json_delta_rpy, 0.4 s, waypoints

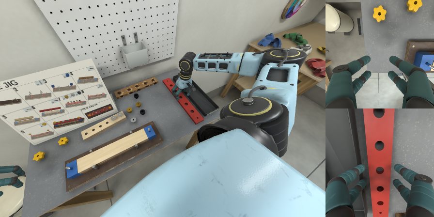R 395 -440 44, 0 0 -100, 21 98 0, 58, tips 19 -37 131, 19 37 131, -19 37 131, -19 -37 131. L 444 333 123, 0 0 -100, -22 -98 0, 38, tips 19 27 131, 19 -27 131, -19 -27 131, -19 27 131. Base. Camera 108 -47 577, 43 -37 -82, -64 -76 0

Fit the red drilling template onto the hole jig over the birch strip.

{"right": {"position": {"x": 0.4, "y": -0.1, "z": -27.6}, "thumb": {"thumb_x": 0.0, "thumb_y": 0.3, "thumb_z": 0.0}, "index": {"index_x": 0.0, "index_y": -0.5, "index_z": -0.1}, "middle": {"middle_x": 0.0, "middle_y": -0.5, "middle_z": -0.1}, "ring": {"ring_x": 0.0, "ring_y": 0.3, "ring_z": 0.0}}, "left": {"position": {"x": 0.1, "y": -0.2, "z": 0.0}, "rotation": {"roll": -0.1, "pitch": 0.0, "yaw": 0.0}, "thumb": {"thumb_x": 0.0, "thumb_y": -0.4, "thumb_z": 0.0}, "index": {"index_x": 0.0, "index_y": -0.4, "index_z": 0.1}, "middle": {"middle_x": 0.0, "middle_y": 0.0, "middle_z": 0.4}, "ring": {"ring_x": 0.0, "ring_y": 0.4, "ring_z": 0.1}}, "base": {"forward": 0.1, "left": 0.0, "turn_left": 0.0}}
